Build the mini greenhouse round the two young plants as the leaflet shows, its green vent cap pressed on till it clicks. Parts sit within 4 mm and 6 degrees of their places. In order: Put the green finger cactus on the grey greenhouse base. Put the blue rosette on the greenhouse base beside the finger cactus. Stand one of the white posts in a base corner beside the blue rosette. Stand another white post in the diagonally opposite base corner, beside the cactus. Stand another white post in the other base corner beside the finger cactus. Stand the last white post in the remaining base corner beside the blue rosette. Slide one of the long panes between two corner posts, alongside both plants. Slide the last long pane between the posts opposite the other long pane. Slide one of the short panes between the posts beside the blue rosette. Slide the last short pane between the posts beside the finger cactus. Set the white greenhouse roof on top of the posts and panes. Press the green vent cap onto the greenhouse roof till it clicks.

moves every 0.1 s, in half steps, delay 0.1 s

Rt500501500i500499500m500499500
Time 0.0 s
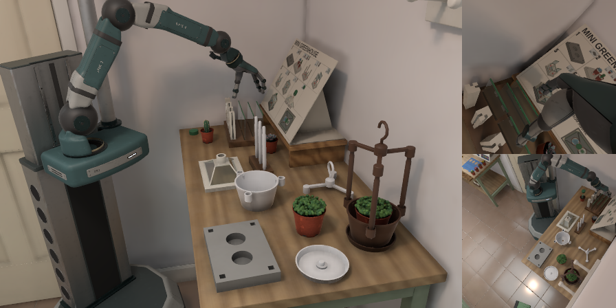C526 R510616627500600501588500548096t515488623i521606624m504606625e414533569

R487500499499496498500t500512501i500488501m500488500
R464500497496488495500t500512501i500486501
R439498494492480490500t500514500i500487500m500488500
R421498491489474489500t500502500i500499500m500499500
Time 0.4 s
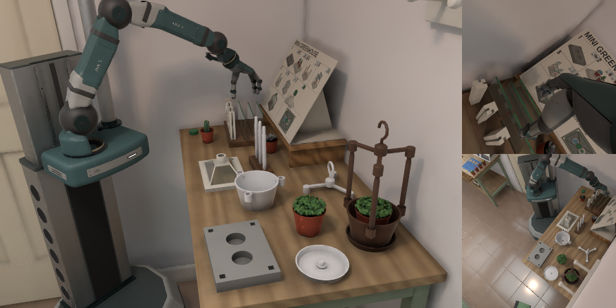C526 R506617626502600499585499552080t515499624i521593625m504595625e412532568

R409500489488470487500t500511501i500494501m500496500
R407500488488468486500t500503500i500497500m500495500
R407502488488468486500m500495500
R411504489488470487500t500503500m500498500
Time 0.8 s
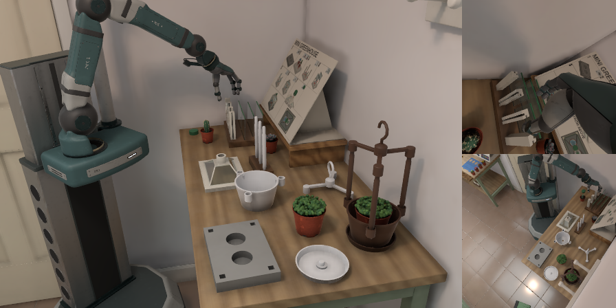C526 R488616624514599492572496570066t515507625i521587626m504590625e399525563

R416510491488470487500t500515499i500492500m500495499
R423518490488470486500t500499500i500501500m500499500
R432532491488470486500i500502500
R439544493488470486500
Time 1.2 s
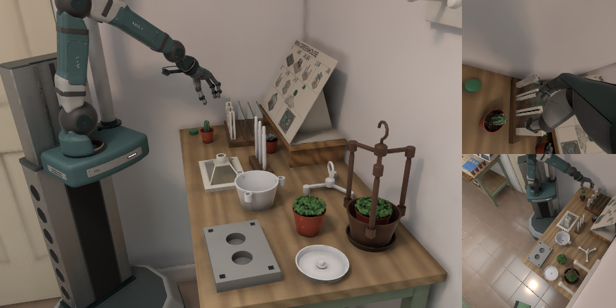C526 R472619621527596488554495584059t515512624i521585626m504587625e387522556

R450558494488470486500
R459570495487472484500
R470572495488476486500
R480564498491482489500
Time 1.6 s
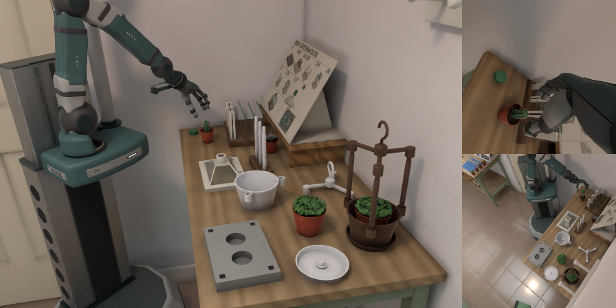C526 R463631619540591486536498593066t515507624i521587626m504587625e386522556

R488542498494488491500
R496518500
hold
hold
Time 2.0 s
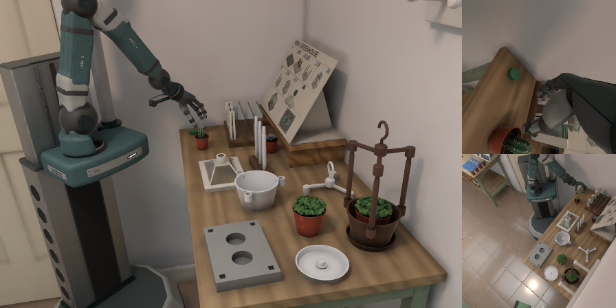C526 R461639619546588486529500596066t515506624i521587626m504587625e390523560

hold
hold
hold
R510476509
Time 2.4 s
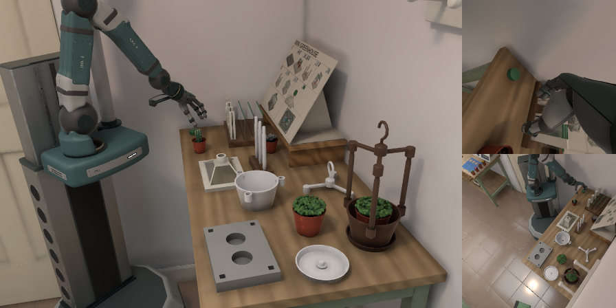C526 R461639619545588486529500596066t515506624i521587626m504587625e390523560

R522450517
R532426526
R540412529500502500500
R547406520500504500500
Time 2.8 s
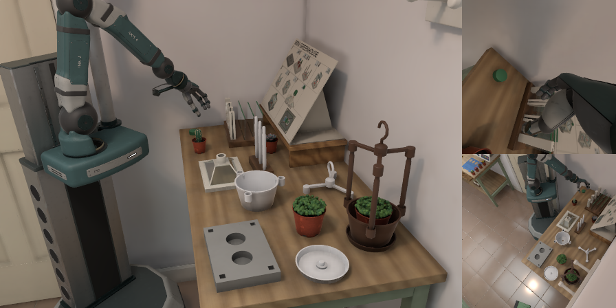C526 R466628623545588486529500596066t515506624i521587626m504587625e387522558

R552410500500508500500
R553428470500514500500
R553448444500518500500
R549470420500522500500
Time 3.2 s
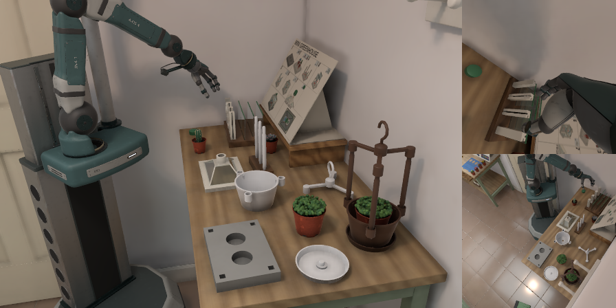C526 R476611621544588483536500593066t515506624i521587625m504588625e384522555

R547486403500524500500
R545496393499526498500
R544500389499526498500
R542502390499526498500
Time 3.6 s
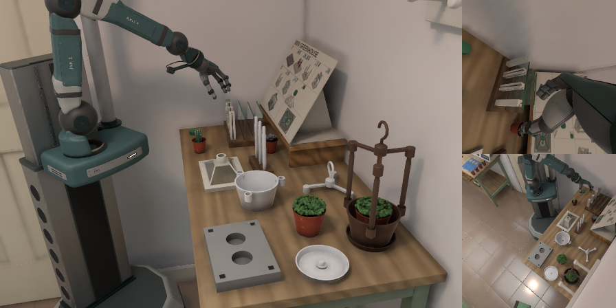C526 R485608602540588476551500586066t515506624i521587626m504588625e382521551

R541500388500528500500
R538500387498528501500
R532500383498526501500
R523502383497526499500
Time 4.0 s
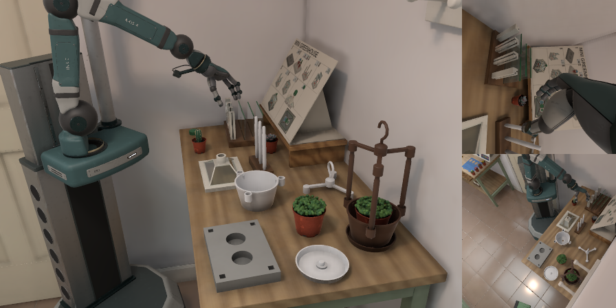C526 R494608577534589468568500573066t515506624i521587625m504588625e382521550

R515502382499528498500
R506500381499528498500
R497500380498528501500
R489500382498526501500
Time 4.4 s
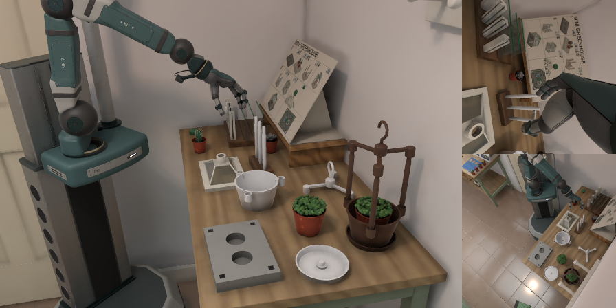C526 R495608557529588463580499561066t515506624i521587625m504588625e381521549

R484502381498528501500
R482502380497528499500
R482502380498528501500
R479506383498528501500
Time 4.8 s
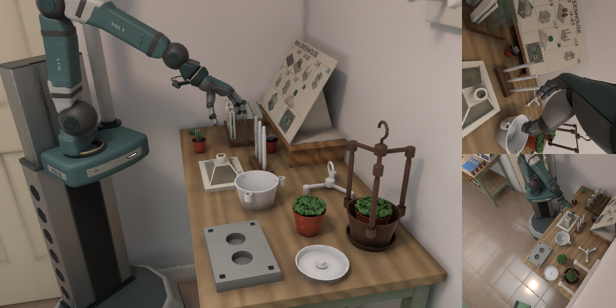C526 R492608534521588458590500544066t515506624i521587626m504588625e378521548

R472514388500528500500
R460530406497524499500
R447548429498518501500
R436566459498512501500
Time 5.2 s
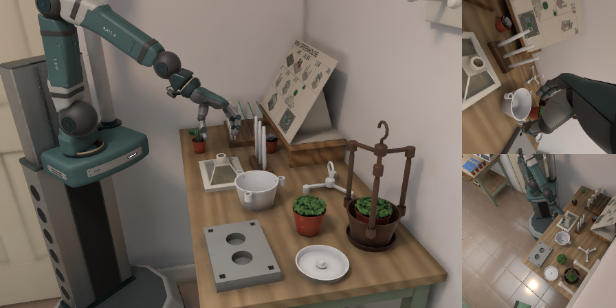C526 R485612514513588455596500528066t515506624i521587625m504588625e377521547

R432574487500508500500
R441566503
R455550507
R476528505
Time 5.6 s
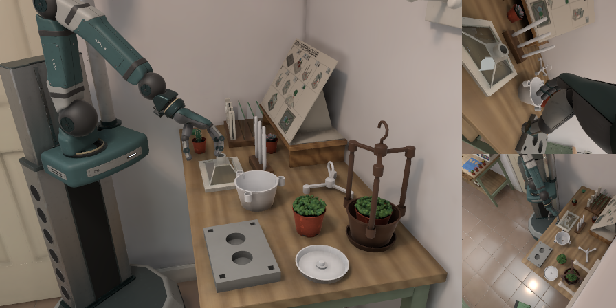C526 R473626512511588454597500523066t515506624i521587626m504588625e376521548

hold
R497502499
hold
R500500500500500500500
R500496500
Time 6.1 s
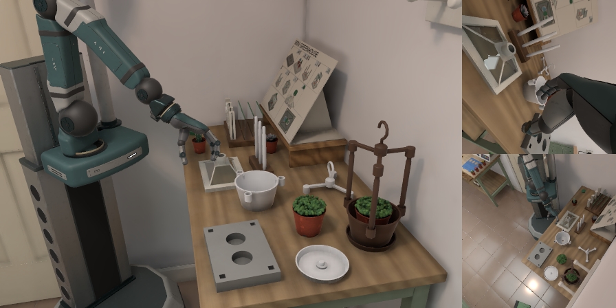C526 R471628513511588454597500523066t515506624i521587625m504588625e376521548

R500488500e500490500
R500480500e502480499
R500474500e504470498
R500468500e502466499
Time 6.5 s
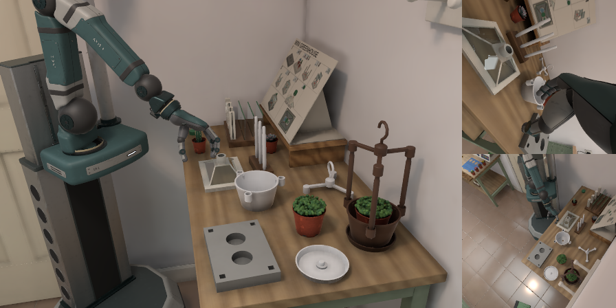C526 R471625513511588454597500523066t515506624i521587625m504588625e376519548

R500460500e500460500
R500452500e496458502
R500446500e491456504
R500448500e493456503
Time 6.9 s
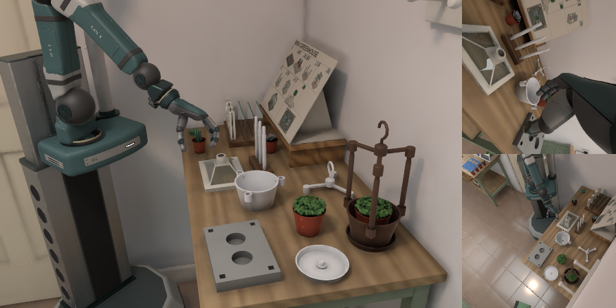C526 R471616513511588454597500523066t515506624i521587626m504588625e375511548

R500454500e498456501
R500458500e502456499
R500456500e500456500
R500458500e502456499
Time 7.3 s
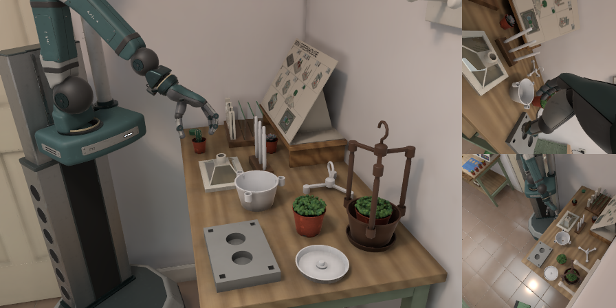C526 R471605513511588454597500523066t515506624i521587626m504588625e374500548

R500456500e502456499
R500456500e500456500
R500456500e500456500
R499456498e500456500
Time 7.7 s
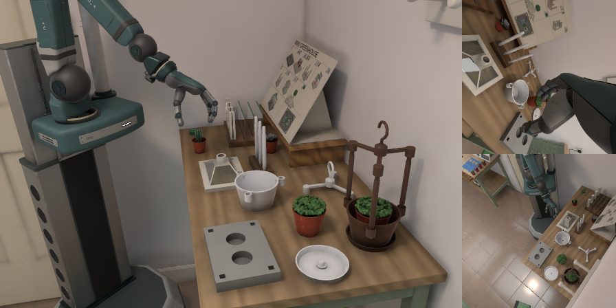C526 R471597513511588454597500523066t515506624i521587625m504588625e374493548

R499458498e502456499
R500454500e500456500
R500456500e500456500
R500458500e502456499
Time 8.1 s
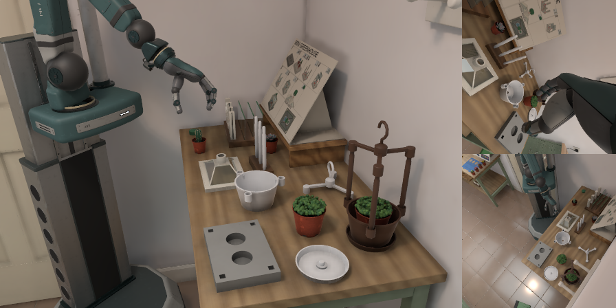C526 R471588513511588454597500523066t515506624i521587625m504588625e374484548

R500456500e500456500
R500456500e500456500
R500454500e498456501
R500458500e500456500
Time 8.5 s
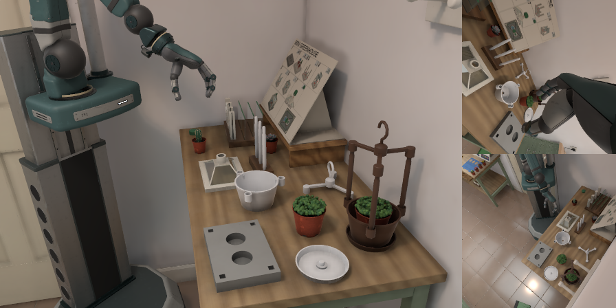C526 R471579513511588454597500523066t515506624i521587625m504588625e374475548

R500456500e500458500
R500458500e502456499
R500456500e502456499
R500458500e502456499
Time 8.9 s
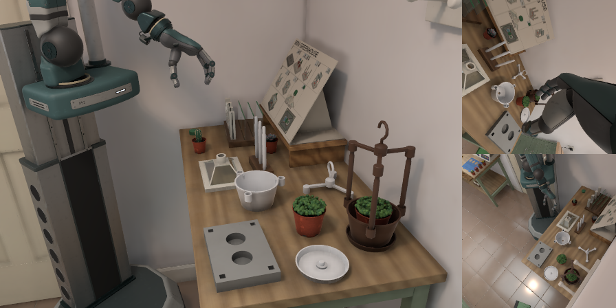C526 R471570513511588454597500523066t515506624i521587625m504588625e374466548

R500458500e500456500
R499456498e498456501
R499456498e500456500
R500456500e500456500
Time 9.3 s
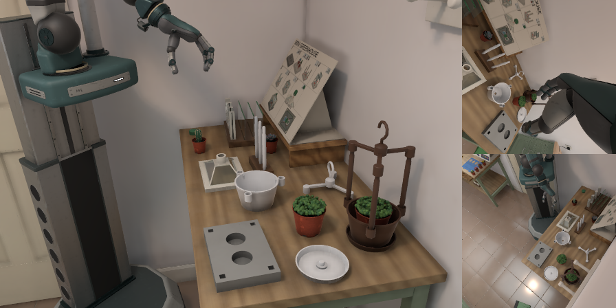C526 R471561513511588454597500523066t515506624i521587625m504588625e374456548

R500458500e502456499
R500456500e500456500
R500456500e500456500
R500458500e500456500
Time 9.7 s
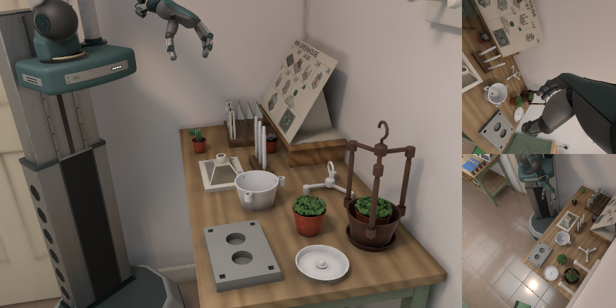C526 R471552513511588454597500523066t515506624i521587625m504588625e375447548

R500464500e506458498
R500472500e509460496
R500480500e507472497
R500488500e502486499
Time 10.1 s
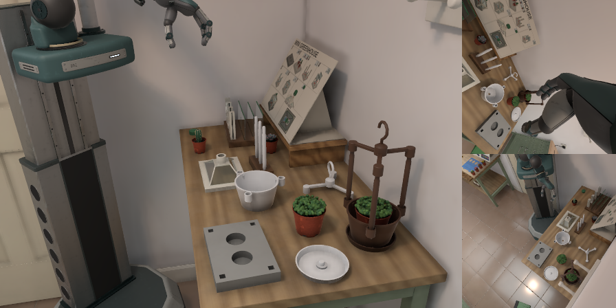C526 R471545513511588454597500523066t515506624i521587625m504588625e376439548

hold
hold
hold
hold
B502500498
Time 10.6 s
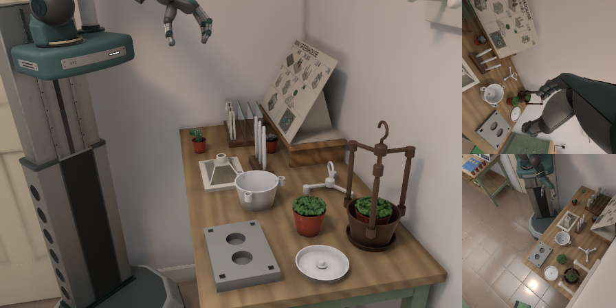C526 R471544513511588454597500523066t515506624i521587625m504588625e376437548

B510500489
B523500476
R504502494 B538499461
B549498448
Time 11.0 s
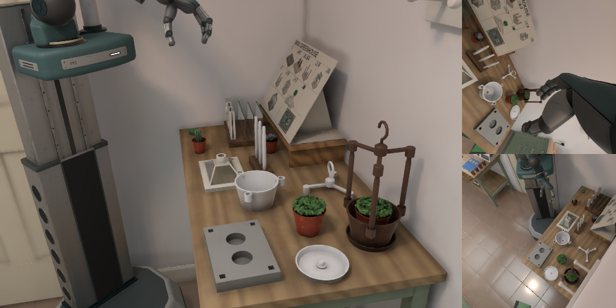C526 R472544508510588454598500520066t515506624i521587626m504588625e379437545

R503502492 B558497438
B563496434
B565496433
B564496435
